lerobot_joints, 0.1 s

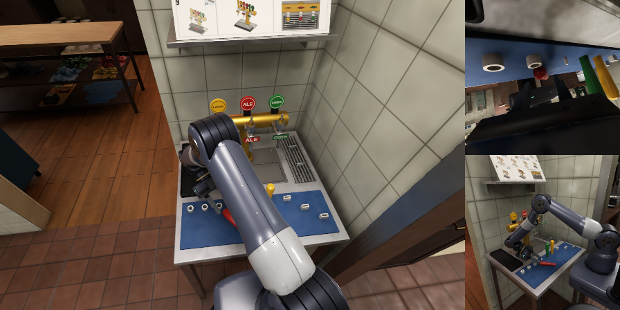R joints -24 70 65 -8 100 -7, 410 124 53, -68 -47 -57, 57 -82 0, 44. Torso joints 511. Base. Head -8 47. Camera 20 144 756, 67 -9 -74, -13 -99 0
{"j1.pos": -24.5, "j2.pos": 70.1, "j3.pos": 64.7, "j4.pos": -8.5, "j5.pos": 100.1, "j6.pos": -7.0, "grip.pos": 40, "t1.pos": 511.1, "forward.pos": 0.0, "left.pos": 0.0, "turn_left.pos": 0.0, "pan.pos": -7.6, "tilt.pos": 47.4}

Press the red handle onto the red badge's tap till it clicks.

{"j1.pos": -24.4, "j2.pos": 70.0, "j3.pos": 64.7, "j4.pos": -8.5, "j5.pos": 100.1, "j6.pos": -7.1, "grip.pos": 40, "t1.pos": 511.1, "forward.pos": 0.0, "left.pos": 0.0, "turn_left.pos": 0.0, "pan.pos": -7.6, "tilt.pos": 47.4}
